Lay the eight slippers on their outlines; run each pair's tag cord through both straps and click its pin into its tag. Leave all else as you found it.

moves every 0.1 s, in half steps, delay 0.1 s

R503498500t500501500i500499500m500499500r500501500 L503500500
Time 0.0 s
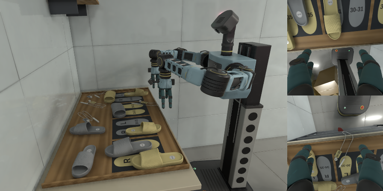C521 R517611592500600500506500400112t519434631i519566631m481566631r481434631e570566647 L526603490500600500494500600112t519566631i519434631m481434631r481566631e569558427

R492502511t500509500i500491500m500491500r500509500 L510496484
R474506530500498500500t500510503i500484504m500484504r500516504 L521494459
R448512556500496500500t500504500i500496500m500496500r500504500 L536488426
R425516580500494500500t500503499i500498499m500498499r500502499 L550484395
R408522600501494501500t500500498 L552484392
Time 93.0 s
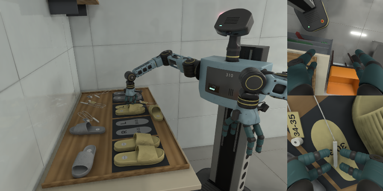C521 R471644573500600500465500406018t519483609i519517609m481517609r481483609e540563597 L583599391500600500533500406096t519556631i519444631m481443631r481556631e656563376

R486374506
R472380512
R451430519
R438490523
R451534519
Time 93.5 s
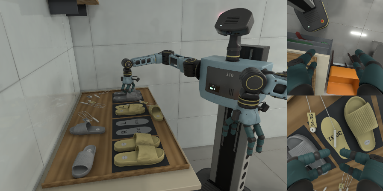C521 R466623575500600500465499406018t519483609i519517609m481517609r481483609e541563597 L583599391500600500533500406096t519556631i519444631m481443631r481556631e656563376

R472548512
R493536504
hold
hold
hold
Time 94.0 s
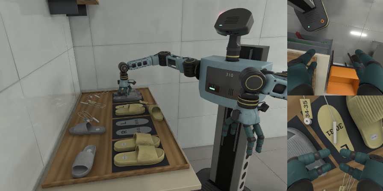C521 R461629577500600500465500406018t519483609i519517609m481517609r481483609e535564594 L583599391500600500533500406096t519556631i519444631m481443631r481556631e656563376

hold
R501518501
R501538501
R503562503500498500500
R501576501
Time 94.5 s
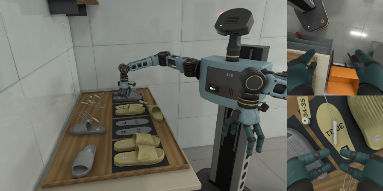C521 R460633577500600500465500406018t519483609i519517609m481517609r481483609e534564594 L583599391500600500533500406096t519556631i519444631m481443631r481556631e656563376

R503572500
R503558500
R503542500
R503528500
R503516500
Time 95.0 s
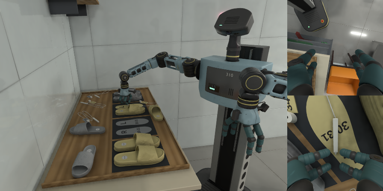C521 R460647577500600500466500406018t519483609i519517609m481517609r481483609e531566592 L583599391500600500533500406096t519556631i519444631m481443631r481556631e656563376

hold
hold
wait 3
Rt500505500i500495500m500495500r500505500
hold
Rt500505500i500495500m500495500r500505500
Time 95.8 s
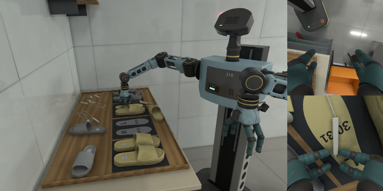C521 R461648578500600500466500406016t519484609i519516609m481516609r481484609e531566592 L583599391500600500533500406096t519556631i519444631m481443631r481556631e656563376

Rt500505500i500495500m500495500r500505500
Rt500505500i500495500m500495500r500505500
Rt500505500i500495500m500495500r500505500
Rt500500499i500500499m500495500r500505500
Rt500501499i500498498m500499499r500501499
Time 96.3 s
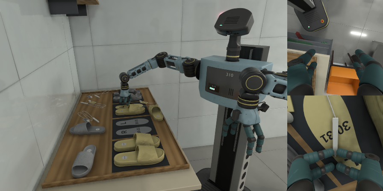C521 R461648578500600500466500406003t519491610i519510610m481509609r481492609e531566592 L583599391500600500533500406096t519556631i519444631m481443631r481556631e656563376

Rt500503497i500495496m500498497r500502497
Rt500503498m500498497r500502497
Ri500496498
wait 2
Li500499500
Lt500503500i500497500m500498500r500503500
Lt500506500i500493500m500494500r500507500
